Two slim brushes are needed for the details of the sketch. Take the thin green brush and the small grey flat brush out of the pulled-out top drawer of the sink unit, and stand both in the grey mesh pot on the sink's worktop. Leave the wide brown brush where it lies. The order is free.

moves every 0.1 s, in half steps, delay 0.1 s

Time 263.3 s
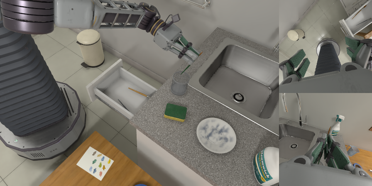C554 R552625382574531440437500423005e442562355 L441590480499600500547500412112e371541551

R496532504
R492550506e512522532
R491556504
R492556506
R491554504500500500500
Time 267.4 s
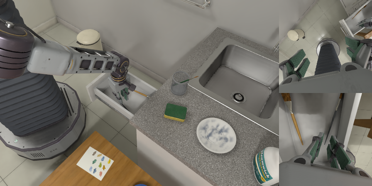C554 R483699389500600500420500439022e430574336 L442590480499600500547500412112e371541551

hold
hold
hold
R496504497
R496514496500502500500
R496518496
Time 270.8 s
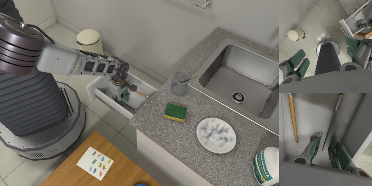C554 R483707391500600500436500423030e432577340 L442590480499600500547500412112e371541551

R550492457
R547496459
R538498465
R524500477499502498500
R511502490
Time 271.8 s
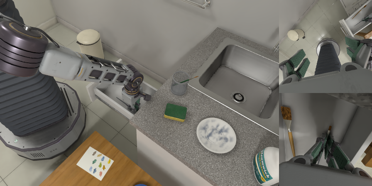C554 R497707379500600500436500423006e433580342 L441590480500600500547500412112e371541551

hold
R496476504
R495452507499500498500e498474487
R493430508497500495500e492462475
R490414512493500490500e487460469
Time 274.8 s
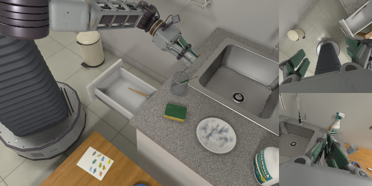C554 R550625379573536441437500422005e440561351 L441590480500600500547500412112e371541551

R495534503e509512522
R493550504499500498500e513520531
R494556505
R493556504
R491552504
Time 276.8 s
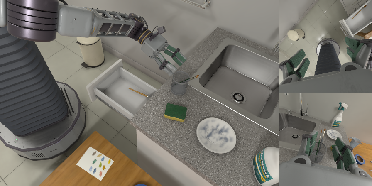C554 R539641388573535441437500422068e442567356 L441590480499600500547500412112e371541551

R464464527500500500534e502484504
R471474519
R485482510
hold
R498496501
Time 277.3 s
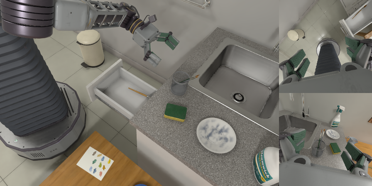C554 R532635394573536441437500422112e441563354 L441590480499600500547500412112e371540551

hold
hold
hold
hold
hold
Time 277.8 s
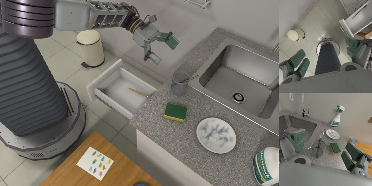C554 R532634394572536441437500422112e441563355 L441590480499600500547500412112e371540551

hold
hold
hold
hold
hold
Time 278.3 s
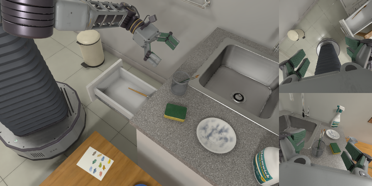C554 R532634394572536441437500422112e441563355 L442590480499600500547500412112e371540551

done
